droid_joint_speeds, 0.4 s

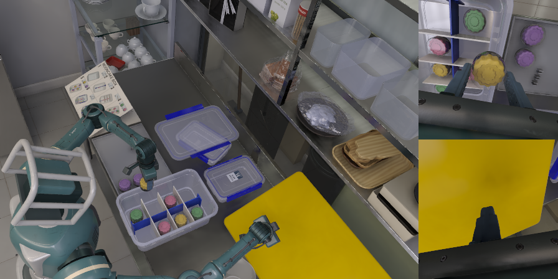R joints 83 28 -74 41 79 -54 16, 758 -275 153, 62 17 -76, 0 97 22, 0. L joints 93 39 -80 113 96 -99 69, 402 129 184, 0 0 -100, 10 100 0, 57. Torso joints 399. Base. Camera 55 -693 1508, 40 52 -76, 86 -49 11

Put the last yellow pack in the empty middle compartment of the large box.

[-0.01, 0.00, 0.00, 0.01, 0.00, 0.01, 0.00, 1.00, -0.26, -0.30, -0.24, -0.16, -0.37, 0.27, 0.30, 0.57, 0.005, 0.000, 0.000, 0.000]
